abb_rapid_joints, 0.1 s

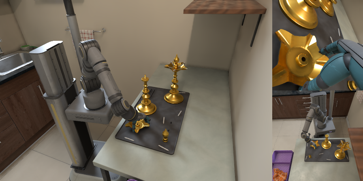R joints 45 20 1 114 46 55 -120, 390 -169 18, 0 0 -100, 70 72 0, 69, tips 12 -2 105, 17 85 105, 4 74 105. Torso joints 466. Base. Camera 543 -799 660, -21 81 -54, 98 21 -6
MoveAbsJ [44.7,20.3,1.3,114.2,46.1,55.3,-119.7], vmax, fine, tool0;
g_MoveTo 69.4;
Set_thumb [12.1,-2.4,104.7];
Set_index [16.6,85.4,105.3];
Set_middle [4.1,73.7,105.1];
Set_torso [465.7];
Set_base [0.0,0.0,0.0];

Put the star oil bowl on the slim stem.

MoveAbsJ [44.7,20.2,1.3,114.3,46.0,55.3,-119.6], vmax, fine, tool0;
g_MoveTo 53.3;
Set_thumb [14.3,35.7,102.7];
Set_index [16.9,65.3,108.8];
Set_middle [3.4,63.9,104.0];
